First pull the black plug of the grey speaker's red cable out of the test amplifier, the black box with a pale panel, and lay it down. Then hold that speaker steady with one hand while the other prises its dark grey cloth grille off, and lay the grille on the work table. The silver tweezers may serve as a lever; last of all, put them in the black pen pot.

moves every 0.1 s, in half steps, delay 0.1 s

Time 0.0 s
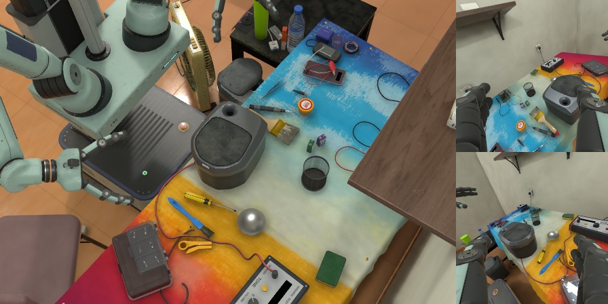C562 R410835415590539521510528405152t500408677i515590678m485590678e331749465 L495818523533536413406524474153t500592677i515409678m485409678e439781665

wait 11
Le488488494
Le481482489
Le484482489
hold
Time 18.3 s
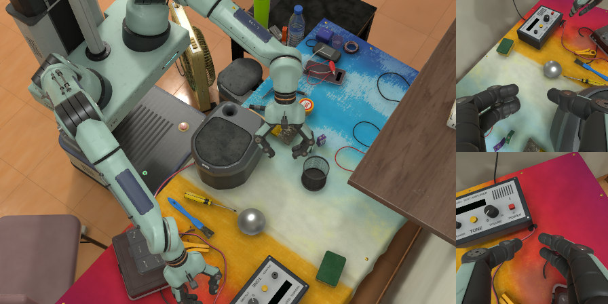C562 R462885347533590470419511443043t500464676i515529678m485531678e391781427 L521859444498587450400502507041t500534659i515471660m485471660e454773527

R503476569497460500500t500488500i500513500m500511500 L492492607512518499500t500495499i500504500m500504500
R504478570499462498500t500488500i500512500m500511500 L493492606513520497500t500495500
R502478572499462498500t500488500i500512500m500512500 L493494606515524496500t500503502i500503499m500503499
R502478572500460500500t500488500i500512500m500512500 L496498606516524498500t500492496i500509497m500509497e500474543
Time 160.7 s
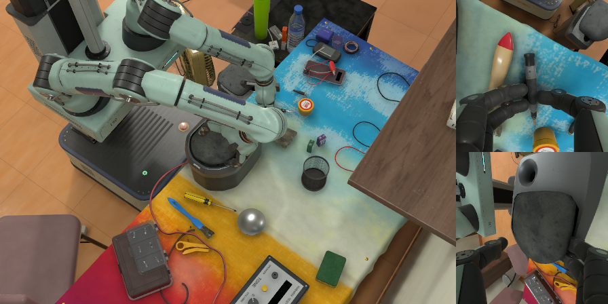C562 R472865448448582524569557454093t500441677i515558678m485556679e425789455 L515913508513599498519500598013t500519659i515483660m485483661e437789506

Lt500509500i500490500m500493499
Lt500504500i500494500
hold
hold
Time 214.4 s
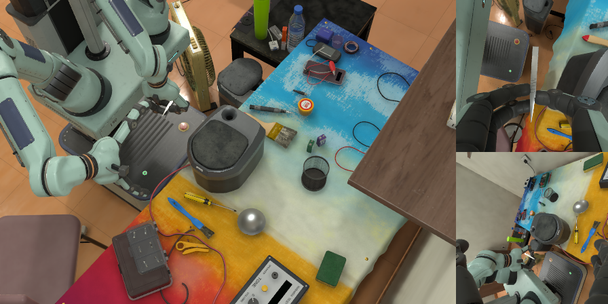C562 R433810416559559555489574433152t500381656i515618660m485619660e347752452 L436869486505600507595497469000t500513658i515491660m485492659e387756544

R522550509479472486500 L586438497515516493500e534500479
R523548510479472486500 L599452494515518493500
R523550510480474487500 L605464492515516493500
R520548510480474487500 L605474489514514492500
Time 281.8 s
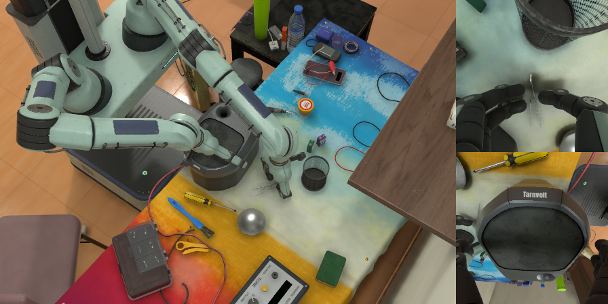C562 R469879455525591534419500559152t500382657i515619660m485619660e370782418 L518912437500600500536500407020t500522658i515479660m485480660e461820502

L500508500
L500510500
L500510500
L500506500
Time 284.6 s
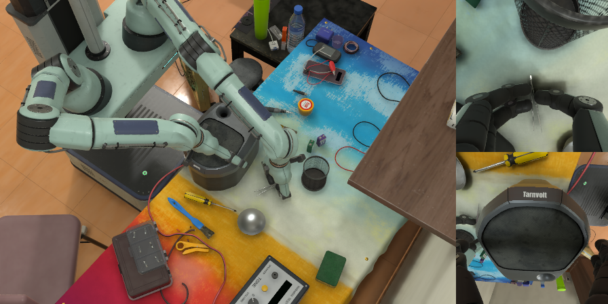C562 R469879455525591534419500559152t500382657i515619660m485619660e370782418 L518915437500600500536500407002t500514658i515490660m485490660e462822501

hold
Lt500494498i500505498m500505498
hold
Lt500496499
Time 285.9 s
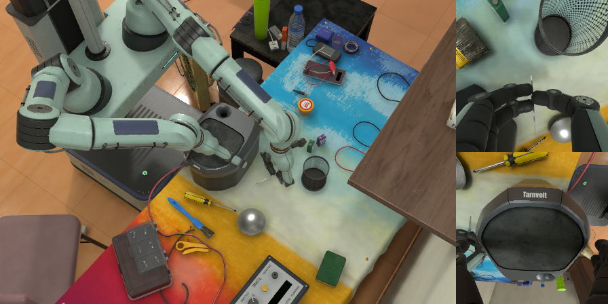C562 R469879455524591534419500559152t500382657i515619660m485619660e370782418 L519894441499600495552496414000t500511658i515493659m485493660e458804505

L501418527493466513500
L501436524492466516500
L501446524493466518500
L498454524493466518500
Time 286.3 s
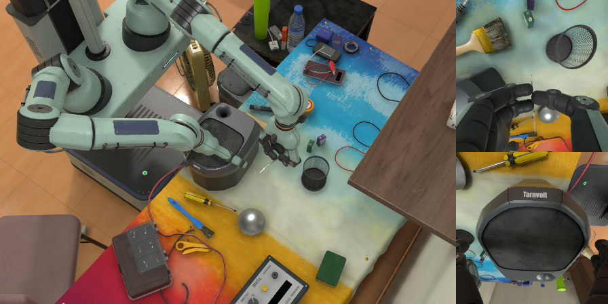C562 R469879455524591534419500559152t500382657i515619660m485619660e370782418 L519879446492599488572497430000t500511658i515493659m485493660e459793512

L498460524493466520500
L497464522491466522500
L497466522491468522500
L499468521493468520500
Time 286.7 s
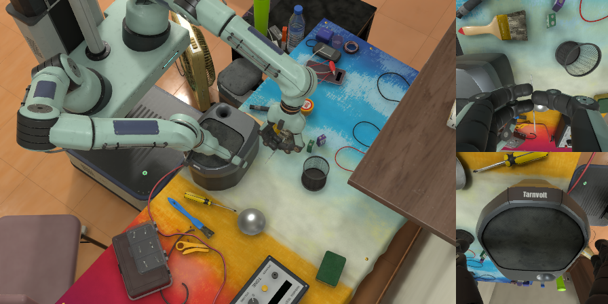C562 R469879455525591534419500559152t500382657i515619660m485619660e370782418 L518871451481596478586505450000t500511658i515493659m485493660e462786519

L499470521493468520500
L497474522491468522500
L496474524491470522500
L496474521491470522500
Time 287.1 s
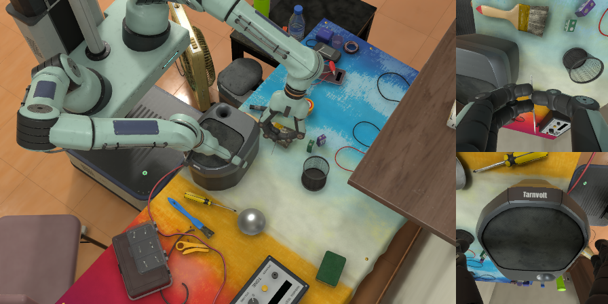C562 R469879455525591534419500559152t500382657i515619660m485619660e370782418 L517865455474591468594517471000t500511658i515493659m485493660e464780526

L496474521491468522500
L497476522491468522500
L497476522491468522500
L496476521493470523500
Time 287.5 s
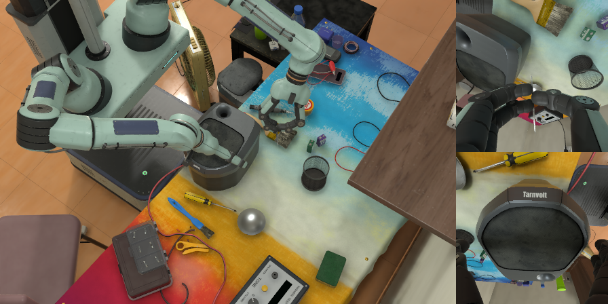C562 R469879455524591534419500559152t500382657i515619660m485619660e370782418 L516859460469583454594532494000t500511658i515493659m485493660e465774534

L493478520494470525500
L493480520497472525500
L492480519498472527500
L489482519498474530500
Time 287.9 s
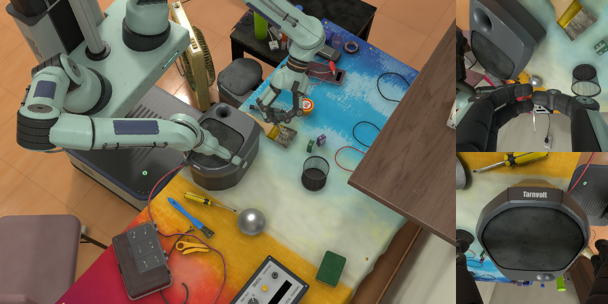C562 R469879455525591534419500559152t500382657i515619660m485619660e370782418 L515855463465576446587547510000t500511658i515493659m485493660e467770541

L489484519498474530500
L491486517500476530500
L487486515502478532500
L487488515503480533500
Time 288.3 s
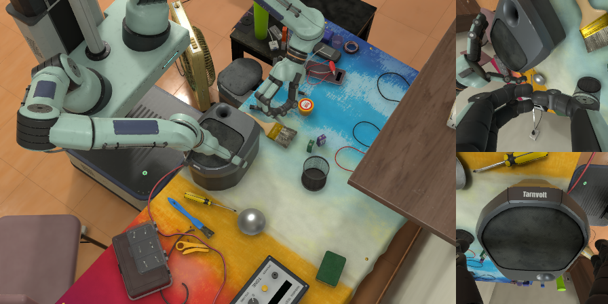C562 R469879455525591534419500559152t500382657i515619660m485619660e370782418 L512852467459567438569567526000t500511658i515493659m485493660e469768546

L487488515501480534500
L487492515501480534500
L485492514504482535500
L485492514504484535500
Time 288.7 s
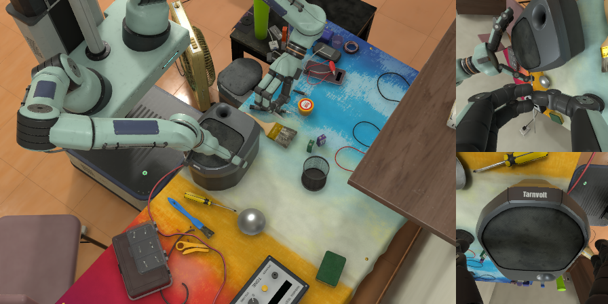C562 R469879455525591534419500559152t500382657i515619660m485619660e370782418 L509850470453557433546581536000t500511658i515493659m485493660e472767551

L484494512502486536500
L484496512504486538500
L484496512505486536500
L483494511505486536500
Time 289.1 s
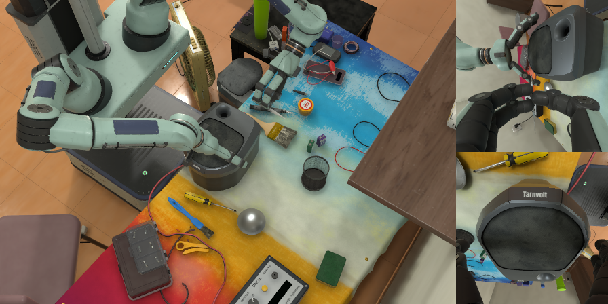C562 R469879455525591534419500559152t500382657i515619660m485619660e370782418 L505848472447547430523588542000t500511658i515493659m485493660e475768555

L483494511502486536500
L483496511502486536500
L484498512505488536500
L489498509505492526500
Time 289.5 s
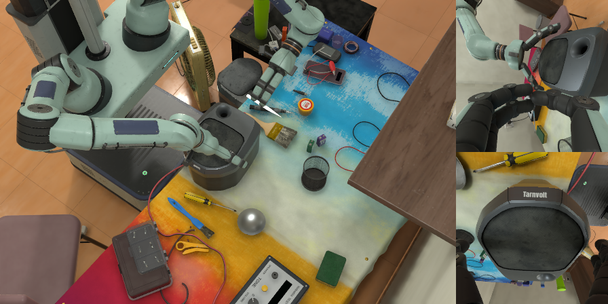C562 R469879455525591534419500559152t500382657i515619660m485619660e370782418 L502847474444535425495589546000t500511658i515493659m485493660e478769559

L495498504501496512500
hold
hold
hold
L492500503504496515500
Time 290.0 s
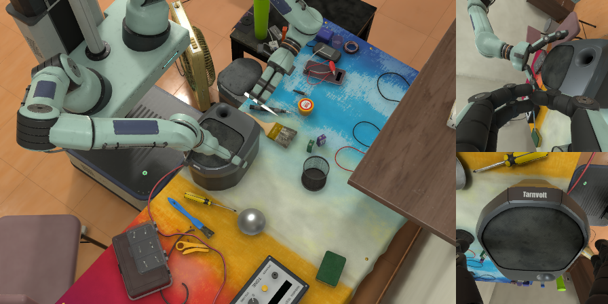C562 R469879455525591534419500559152t500382657i515619660m485619660e370782418 L501847474443532424489588546000t500511658i515493659m485493660e479769560

L485500507508492530500
L482500506508490537500
L482498506508490537500
L481500505509492538500
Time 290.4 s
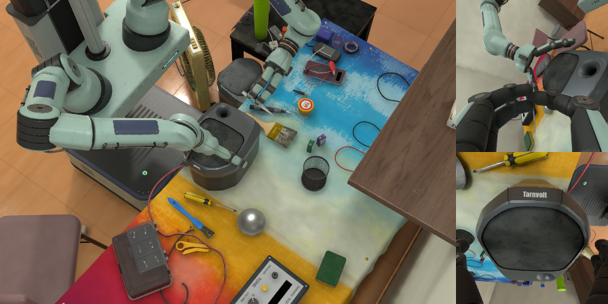C562 R469879455525591534419500559152t500382657i515619660m485619660e370782418 L498847475442524422469582549000t500511658i515493659m485493660e481770562

L481500505511492537500e510508503
L482502503511494537500
L481502502511494537500
L483502501511496537500
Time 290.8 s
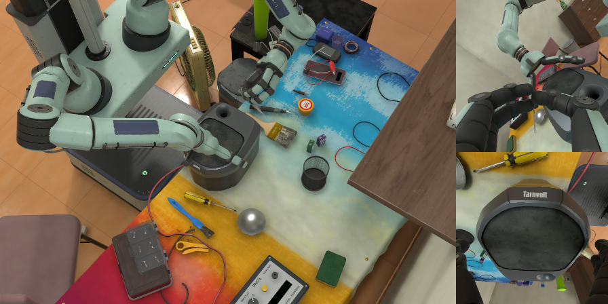C562 R469879455525591534419500559152t500382657i515619660m485619660e370782418 L494847476441515421446566552000t500511658i515493659m485493660e483772563

L482502499512496536500
L482502499512498536500
L482504499514498537500
L482506499514498537500t500478483m500521485
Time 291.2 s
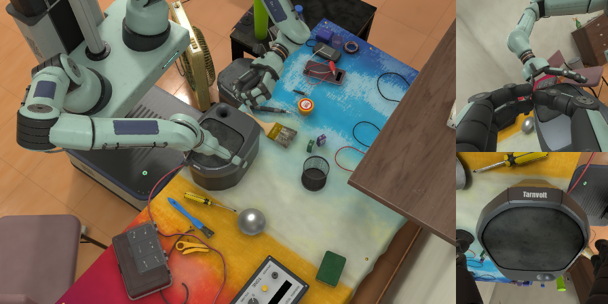C562 R469879455525591534419500559152t500382657i515619660m485619660e370782418 L490847476440506420430544556000t500511658i515493659m485493660e486775564

L480504497512498536500
L478506497512498536500
L479510496511498537500e512516493
L475516491508498537500
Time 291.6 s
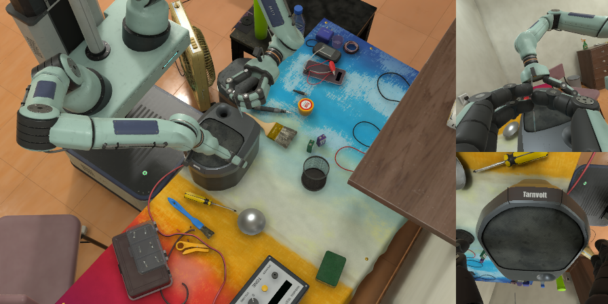C562 R469879455525591534419500559152t500382657i515619660m485619660e370782418 L486848475441498419420518557000t500511658i515493659m485493660e489777564

L473524488504498532500
L473530485500500523500
L479528486496500511500
L487518490495500504500
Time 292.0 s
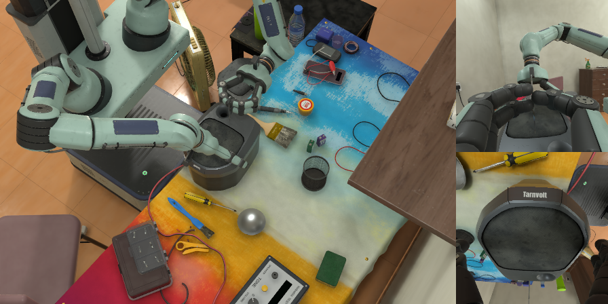C562 R469879455525591534419500559152t500382657i515619660m485619660e370782418 L481854472443487419418500557000t500511658i515493659m485493660e493784561

L495506496498500501500
hold
hold
hold
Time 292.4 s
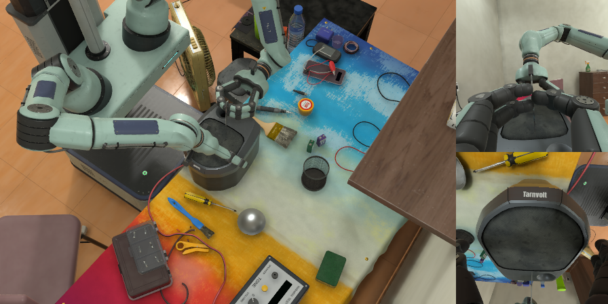C562 R469879455525591534419500559152t500382657i515619660m485619660e370782418 L480854472443486419418500557000t500511658i515493659m485493660e494785560

L500504500
L500508500
L500508500
L500506500
L500504500
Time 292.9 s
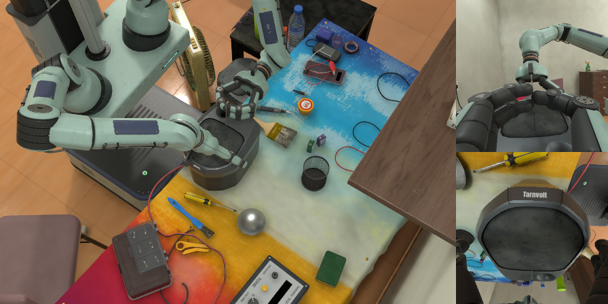C562 R469879455525591534419500559152t500382657i515619660m485619660e370782418 L480856472443486419418500557000t500511658i515493659m485493660e494786560

L501504502
L501506502
L501506502
L501506502
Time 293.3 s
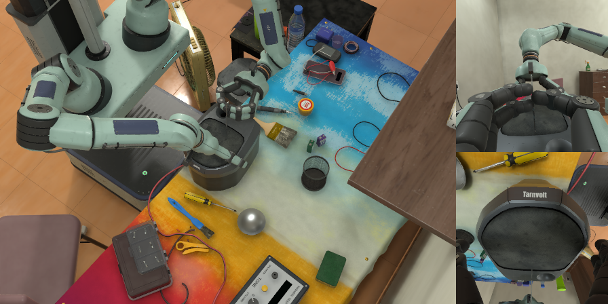C562 R469879455525591534419500559152t500382657i515619660m485619660e370782418 L480856472443486419418500557000t500511658i515493660m485493660e495787560

L500506500
hold
hold
hold
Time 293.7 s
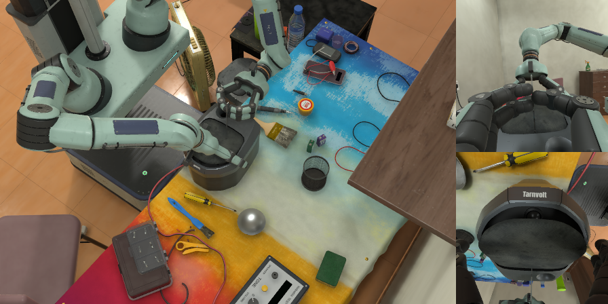C562 R469879455525591534419500559152t500382657i515619660m485619660e370782418 L480857472443486419418500557000t500511658i515493660m485493660e495787560

hold
R498490497492498506500t500503503i500496502m500496502
R495480494483498513500t500506506i500492504m500492504 L500504500
R496472495475498517500t500510509i500489507m500489507
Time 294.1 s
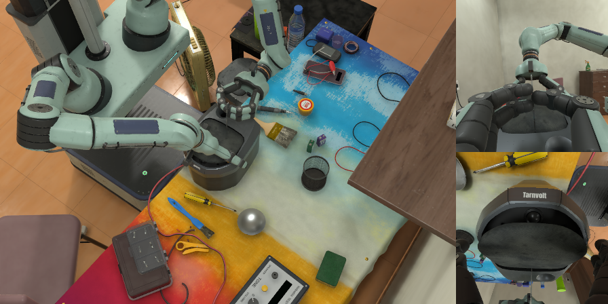C562 R468878454522592531419500558152t500383658i515617661m485617661e372779421 L480857472443486419418500557000t500511658i515493660m485493660e495787560

R495474494472498519500t500501501i500498501m500499501 L500506500
R495478491470498520500t500508505i500493504m500494504
R497484492470500520500t500502502i500498502m500497502 L500506500
R498488494473500518500t500504503i500495503m500495503 L499506498
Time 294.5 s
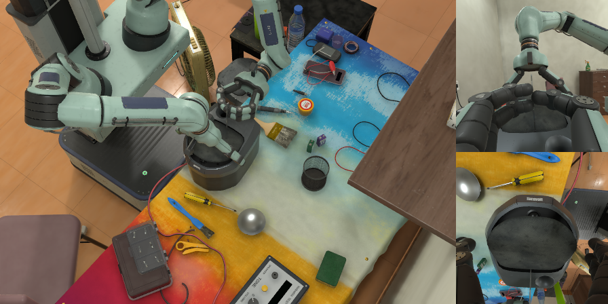C562 R467873452509599512418500557152t500390664i515609666m485610666e380772430 L480857472443486419418500557000t500511658i515493660m485493660e495788560

R496492495479500516500t500502502i500498502m500497502 L499506498
R498496497487500510500t500507503i500494503m500492504
Rt500500501i500500501m500499501
Rt500502501i500498501m500498501
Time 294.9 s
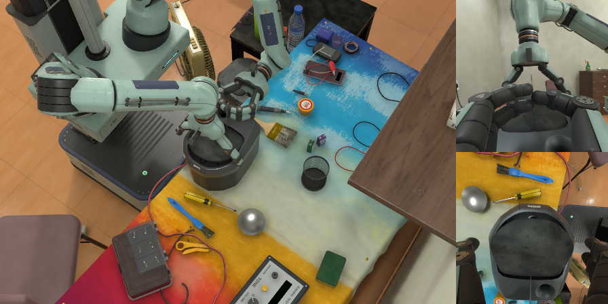C562 R466871451500600500418500557152t500395667i515604669m485603669e385771434 L480858472443486419418501557000t500511658i515493660m485493660e495788560

Rt500509505i500493504m500493504
Rt500501501i500499501m500501500
Rt500500501i500499501m500500501
R500504500t500500501i500498502m500499502
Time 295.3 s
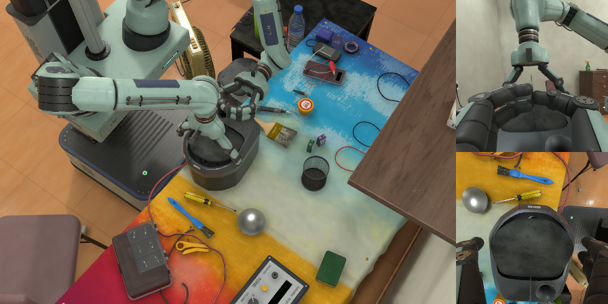C562 R466871451500600500418500557152t500398670i515602671m485601671e385771434 L480858472443486419418501557000t500511658i515493660m485493660e495788559

Rt500506505i500493505m500493505
Rt500510506i500490506m500489506
Rt500512506i500489506m500488506 Lt500478484i500521485
Rt500512503i500489503m500488503
